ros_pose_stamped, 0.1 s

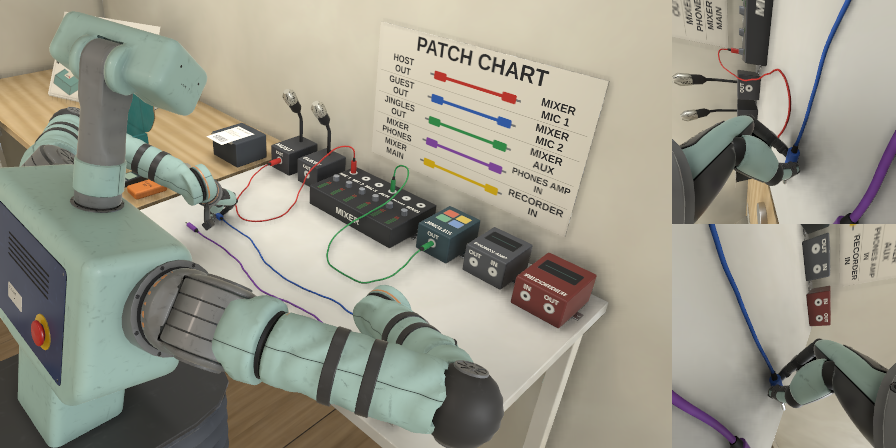R 492 -362 794, -1 -56 -83, 100 -2 0, 2, tips 12 29 105, 13 50 106, 6 36 57. L 516 364 792, 2 56 -83, -100 4 0, 2, tips 12 -29 104, 13 -50 106, 5 -37 56. Base. Camera -164 -720 1554, 60 60 -53, 72 -70 3
right_pose: {position: {x: 0.4924, y: -0.3619, z: 0.7937}, orientation: {x: 0.683, y: 0.670, z: -0.208, w: 0.204}}
right_gripper: {position: 0.0016}
right_thumb: {thumb_x: 0.0125, thumb_y: 0.0291, thumb_z: 0.1046}
right_index: {index_x: 0.0129, index_y: 0.0503, index_z: 0.1060}
right_middle: {middle_x: 0.0058, middle_y: 0.0364, middle_z: 0.0567}
left_pose: {position: {x: 0.5159, y: 0.3645, z: 0.7925}, orientation: {x: -0.664, y: 0.688, z: 0.204, w: 0.213}}
left_gripper: {position: 0.0024}
left_thumb: {thumb_x: 0.0124, thumb_y: -0.0286, thumb_z: 0.1041}
left_index: {index_x: 0.0130, index_y: -0.0499, index_z: 0.1057}
left_middle: {middle_x: 0.0053, middle_y: -0.0372, middle_z: 0.0558}
base: {forward: 0.0000, left: 0.0000, turn_left: 0.000}

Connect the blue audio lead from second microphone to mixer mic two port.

right_pose: {position: {x: 0.4931, y: -0.3596, z: 0.8106}, orientation: {x: 0.683, y: 0.669, z: -0.209, w: 0.203}}
right_gripper: {position: 0.0000}
right_thumb: {thumb_x: 0.0135, thumb_y: 0.0377, thumb_z: 0.1021}
right_index: {index_x: 0.0144, index_y: 0.0403, index_z: 0.1030}
right_middle: {middle_x: 0.0058, middle_y: 0.0364, middle_z: 0.0549}
left_pose: {position: {x: 0.5152, y: 0.3630, z: 0.8055}, orientation: {x: -0.665, y: 0.686, z: 0.205, w: 0.212}}
left_gripper: {position: 0.0000}
left_thumb: {thumb_x: 0.0133, thumb_y: -0.0370, thumb_z: 0.1015}
left_index: {index_x: 0.0149, index_y: -0.0389, index_z: 0.1020}
left_middle: {middle_x: 0.0053, middle_y: -0.0372, middle_z: 0.0542}
base: {forward: 0.0000, left: -0.0001, turn_left: 0.000}
